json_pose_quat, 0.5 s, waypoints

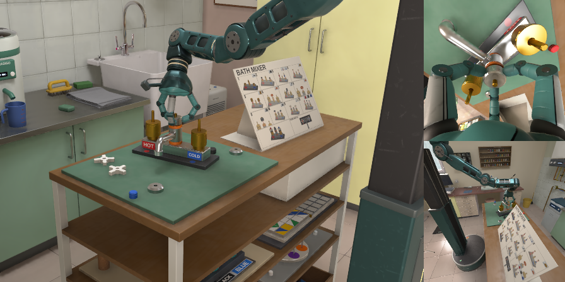R 582 15 121, 0 0 -100, 56 -83 0, 34, tips 0 -25 136, 22 13 137, -22 12 136. Base. Camera -417 900 568, 65 -68 -35, -71 -70 4
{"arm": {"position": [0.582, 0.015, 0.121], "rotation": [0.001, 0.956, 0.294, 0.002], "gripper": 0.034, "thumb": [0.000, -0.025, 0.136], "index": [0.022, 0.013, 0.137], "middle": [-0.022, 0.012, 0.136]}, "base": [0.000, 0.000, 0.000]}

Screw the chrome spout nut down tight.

{"arm": {"position": [0.582, 0.015, 0.120], "rotation": [0.002, 0.999, -0.044, -0.001], "gripper": 0.018, "thumb": [0.000, -0.019, 0.132], "index": [0.013, 0.008, 0.131], "middle": [-0.012, 0.007, 0.130]}}
